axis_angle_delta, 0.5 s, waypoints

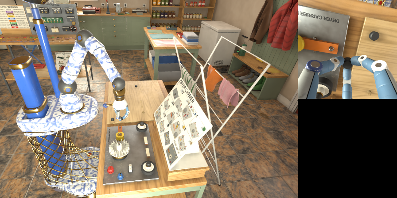R 387 -174 76, 0 1 -100, 35 94 1, 16, tips 0 -16 146, 14 8 146, -14 8 146. Base. Camera 389 -1097 837, 16 82 -56, 99 -16 4

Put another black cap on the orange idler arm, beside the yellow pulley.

position: -0.9 -4.4 0.2; rotation: -1.00 0.06 -0.05 0.6; gripper: 0.2; thumb: 0.0 1.0 -0.5; index: -1.2 -0.8 -0.7; middle: 1.3 -0.7 -0.7
base: 0.0 0.0 0.0
